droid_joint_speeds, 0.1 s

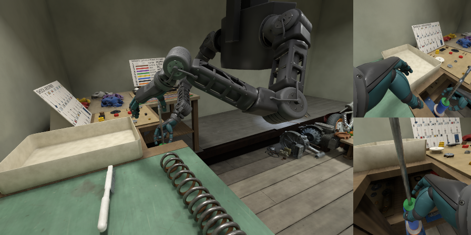R joints 28 31 -74 99 -14 -58 128, 501 -27 760, 31 53 -79, 86 -50 0, 37, tips 15 11 124, 15 82 125, 6 43 74, -10 40 65. L joints 31 27 -17 99 59 -79 16, 579 145 1002, -16 -47 -87, -94 34 0, 84, tips 15 3 124, 21 -96 126, 4 -96 126, -12 -97 122. Torso joints 373. Base. Camera 703 733 1182, -33 -88 -35, -92 38 -7

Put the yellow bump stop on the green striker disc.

[0.19, 0.26, -0.01, 0.56, 0.30, -0.33, -0.12, 0.62, 0.000, 0.000, 0.000, 0.000, 0.000, 0.000, 0.000, 0.000, 0.000, 0.000, 0.000, 0.000, 0.00, 0.00, 0.00, -0.01, 0.00, 0.01, -0.01, 0.13, 0.000, 0.000, 0.000, 0.000, 0.000, 0.000, 0.000, 0.000, 0.000, 0.000, 0.000, 0.000, 0.004, 0.000, 0.000, 0.00]
